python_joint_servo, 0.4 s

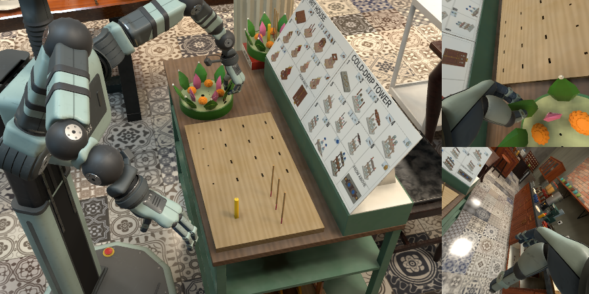R joints 155 -18 -61 119 -61 -15 -7, 443 -330 438, 0 0 -100, 100 0 0, 81, tips 13 -10 103, 18 89 104, 3 90 105, -11 90 102. L joints 115 45 -40 76 -38 -22 -55, 350 579 104, -36 13 -92, -87 31 39, 6, tips 13 -28 104, 20 -47 105, 6 -46 105, -8 -34 52. Torso joints 792. Base. Camera 695 -876 1214, -19 71 -68, 97 24 -2
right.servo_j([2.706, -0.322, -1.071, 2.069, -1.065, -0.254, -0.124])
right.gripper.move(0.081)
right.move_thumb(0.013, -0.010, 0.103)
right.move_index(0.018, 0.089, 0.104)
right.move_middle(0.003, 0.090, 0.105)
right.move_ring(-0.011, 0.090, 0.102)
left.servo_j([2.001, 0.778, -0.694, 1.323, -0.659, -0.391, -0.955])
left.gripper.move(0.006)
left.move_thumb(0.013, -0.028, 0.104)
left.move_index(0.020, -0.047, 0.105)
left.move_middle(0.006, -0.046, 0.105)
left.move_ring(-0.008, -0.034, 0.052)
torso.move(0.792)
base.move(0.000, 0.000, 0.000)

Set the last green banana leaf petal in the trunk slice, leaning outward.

right.servo_j([2.707, -0.323, -1.072, 2.071, -1.066, -0.255, -0.124])
left.servo_j([1.963, 0.769, -0.674, 1.304, -0.656, -0.392, -0.971])
left.gripper.move(0.000)
left.move_thumb(0.013, -0.031, 0.104)
left.move_index(0.019, -0.046, 0.105)
left.move_middle(0.006, -0.044, 0.104)
